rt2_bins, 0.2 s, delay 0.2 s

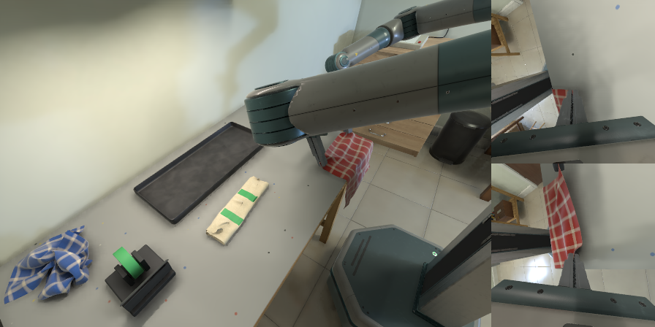R 438 -119 817, -45 23 -86, 82 -29 -50, 2. L 439 116 818, -44 -6 -89, 90 -3 -44, 2. Base. Camera 252 743 1378, 48 -56 -67, -79 -62 -5

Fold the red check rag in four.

0 151 128 127 126 129 125 255 152 128 127 128 128 128 255 128 128 128
